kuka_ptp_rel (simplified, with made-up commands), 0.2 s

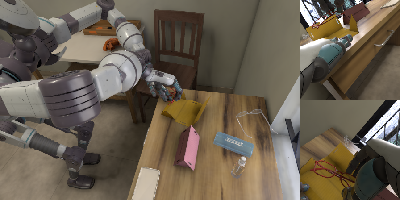R joints 146 22 -119 116 49 -80 111, 748 15 864, 22 -11 -97, 96 -14 23, 36, tips 21 30 154, 30 85 154, 6 86 155. L joints 124 66 -116 117 84 -15 5, 646 169 709, 1 -30 -95, -69 69 -22, 37, tips 73 -128 91, 37 -178 119, 7 -193 121. Torso joints 292. Base. Camera 766 -667 1548, -12 69 -71, 99 8 -10

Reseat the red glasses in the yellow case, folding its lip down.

R: GRIP(20.7)
L: PTP_REL {A1 -0.80, A2 -0.33, A3 0.75, A4 0.73, A5 -8.77, A6 0.11, A7 9.68}
L: GRIP(34.0)
L: SET_middle({middle_x -0.9, middle_y 0.8, middle_z 1.1})
